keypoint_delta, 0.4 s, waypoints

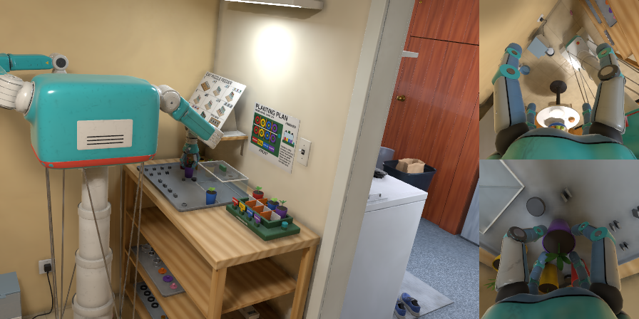R -172 801 2160, 0 100 -1, -62 1 79, 53, tips 0 -33 123, 33 0 123, 0 34 123, -34 0 123. L -745 507 1880, 0 100 0, 85 0 53, 126, tips 0 73 123, 73 0 123, 0 -73 123, -73 0 123. Base. Camera 872, 4 32 95, 99 -12 0

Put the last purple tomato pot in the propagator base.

R500506500487499515511499484t500508498i491500498m500489497r510500498 L500500500 B500500500
